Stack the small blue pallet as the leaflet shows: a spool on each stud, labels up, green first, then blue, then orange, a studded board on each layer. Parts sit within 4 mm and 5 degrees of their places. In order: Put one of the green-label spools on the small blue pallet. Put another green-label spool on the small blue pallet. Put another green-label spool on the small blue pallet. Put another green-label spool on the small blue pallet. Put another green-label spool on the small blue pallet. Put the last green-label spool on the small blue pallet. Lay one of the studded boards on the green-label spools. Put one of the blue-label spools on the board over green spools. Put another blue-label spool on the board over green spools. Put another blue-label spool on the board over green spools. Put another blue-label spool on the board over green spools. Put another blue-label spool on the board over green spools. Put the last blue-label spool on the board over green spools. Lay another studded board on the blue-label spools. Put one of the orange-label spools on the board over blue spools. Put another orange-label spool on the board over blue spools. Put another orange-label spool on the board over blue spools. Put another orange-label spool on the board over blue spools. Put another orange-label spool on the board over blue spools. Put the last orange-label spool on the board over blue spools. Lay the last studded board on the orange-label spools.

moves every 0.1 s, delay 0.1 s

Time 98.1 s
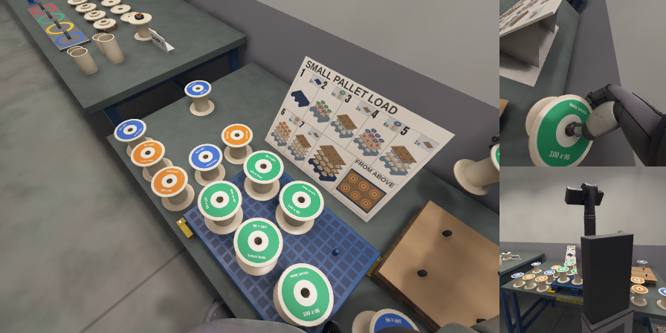C555 R649605333504599489479511597019t513517604i517550605m503545605r490546602e607562257

B451484448
B449483446
B452484449
B460487458
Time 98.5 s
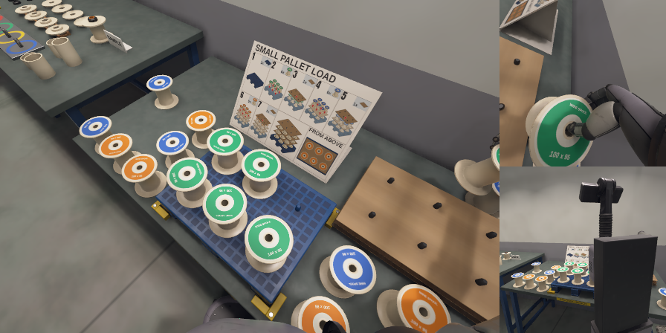C555 R648605334504599490479511597019t513516604i517550605m503545605r490546602e604562264

B473491471
B488496487
hold
hold
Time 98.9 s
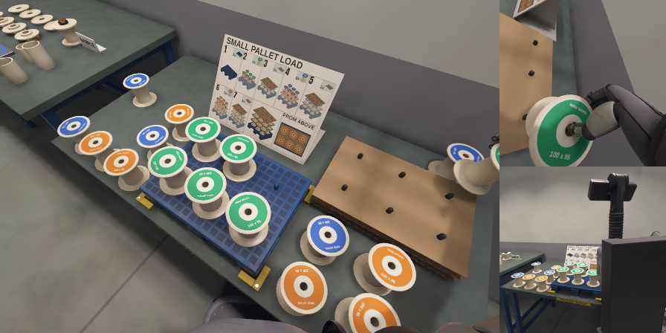C555 R648605334504599490479510597019t513516604i517550605m503545605r490546602e606562261

hold
hold
hold
hold
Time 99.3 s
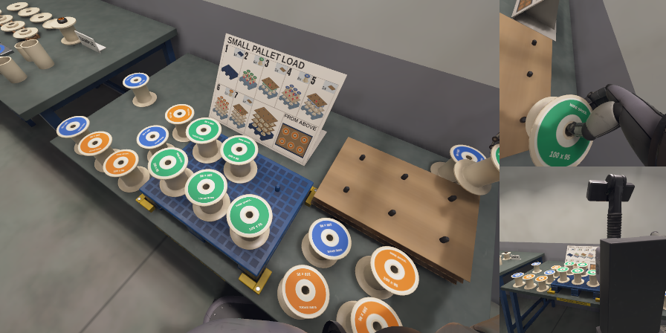C555 R648605334504599490479511597019t513516604i517550605m503545605r490546602e606562260

hold
R490498500
R480498499
R466498499499500499500
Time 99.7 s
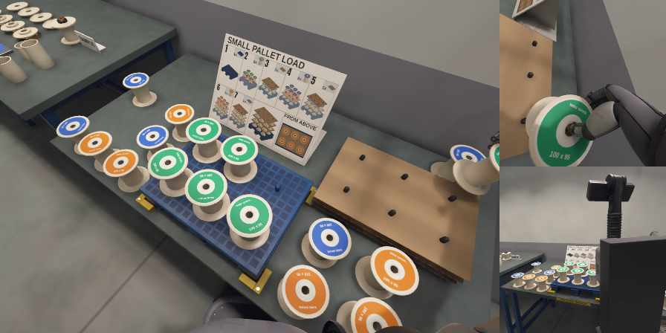C555 R647605334504599490479511597019t513516604i517550605m503545605r490546602e607562258

R454498500498500499500
R444498501498500499500
R437498501497500500500
R434498501497500500500
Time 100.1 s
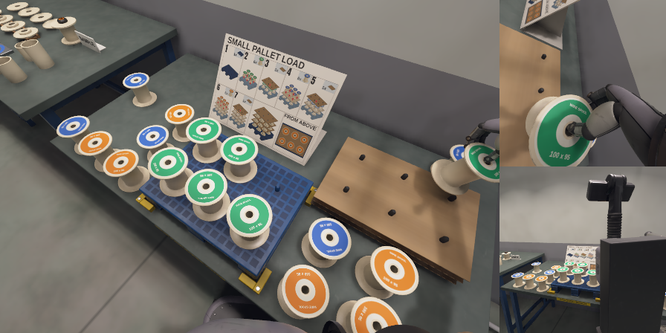C555 R631605334505599488480513597019t513516604i517550605m503545605r490546602e610563249

R433499501497500500500
R433499501497500499500
R433499501496500499500i500496499r500499500
R433500501496500499500
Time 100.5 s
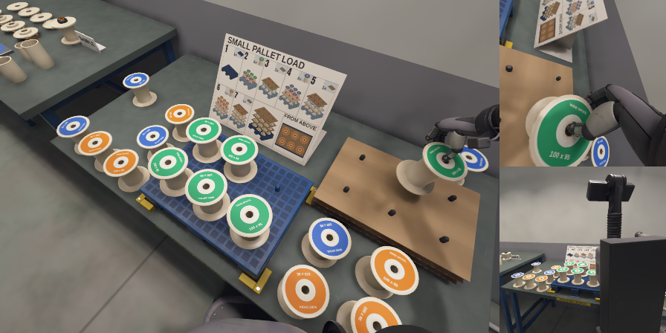C555 R607605334507598484480517597019t513516604i517550605m503545605r490546602e611564245

R434500502496500500500
R434500502496500500500e495491519
R434500501496500499500e493489523
R433501501496500499500e490484526
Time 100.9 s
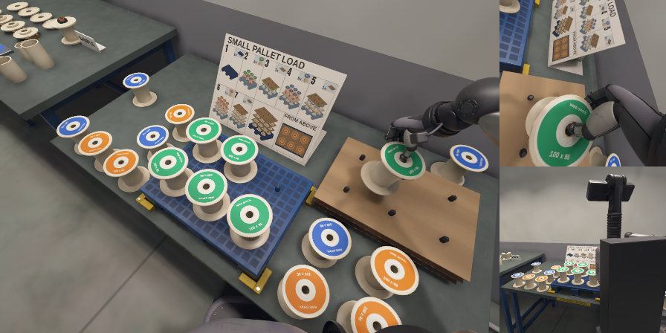C555 R584605334508597479481522596019t513517604i517550605m503545605r490545602e609561250

R433500501497500499500e486480530
R433501501497500500500
R433501501497500500500
R434502501496500500500
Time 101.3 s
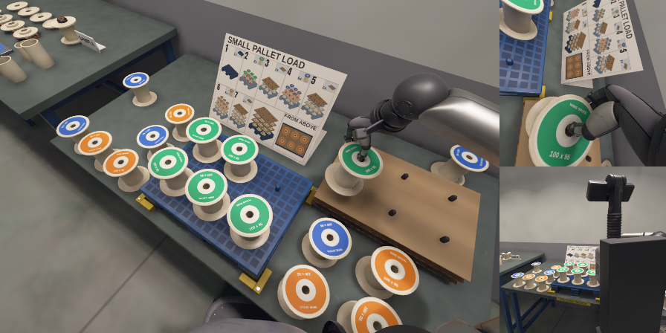C555 R560605334509596475481526595019t513517604i517550605m503545605r490545602e605554260

R434503501496500499500e471481539
R434503501e467484539
R436504501498500499500e465487537
R442505500498500500500
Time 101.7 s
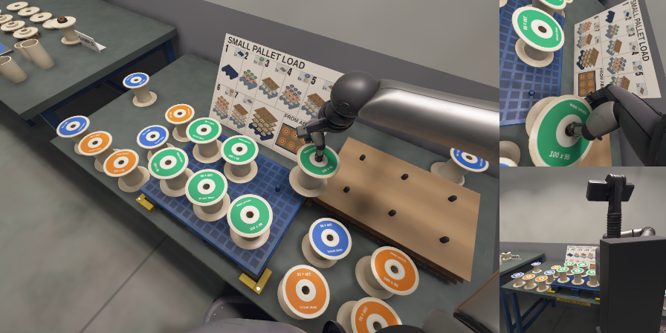C555 R536607334510595471482531593019t513517604i517550605m503545605r490545602e594547274

R450507500498500500500
R465509500
R479510500
R491507499
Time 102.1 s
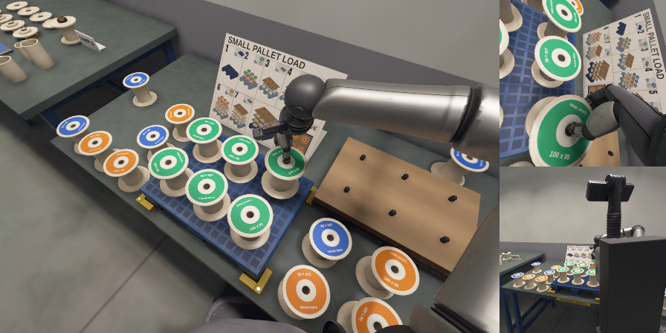C555 R521610334511594469482533593019t513517604i517550605m503545605r490545602e582543284

hold
hold
hold
R499502499500500498500
R500505499500500497500
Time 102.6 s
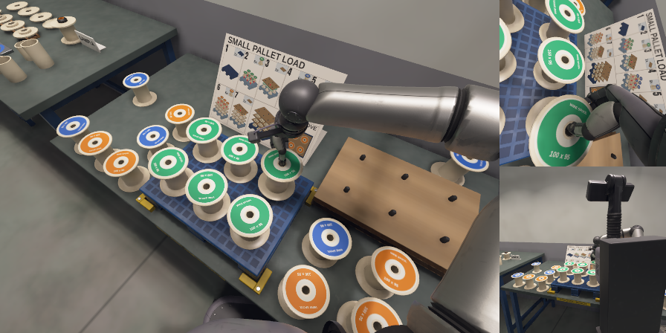C555 R519611334511594469482533593019t513517604i517550605m503545605r490545602e581544286

R500509499500500497500
R500512499500500498500
R500514499
R499513499e500508504
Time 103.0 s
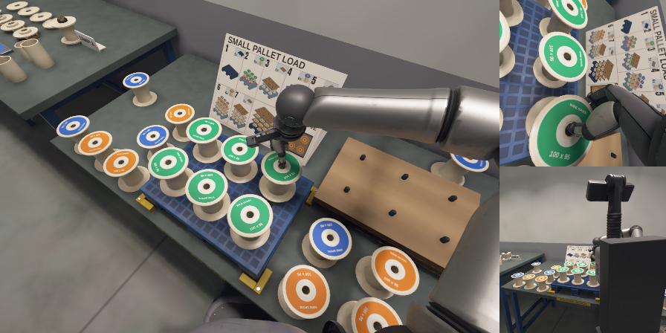C555 R520614334513594469483533593019t513517604i517550605m503545605r490545602e579544287

R499510499
R499507499
hold
hold
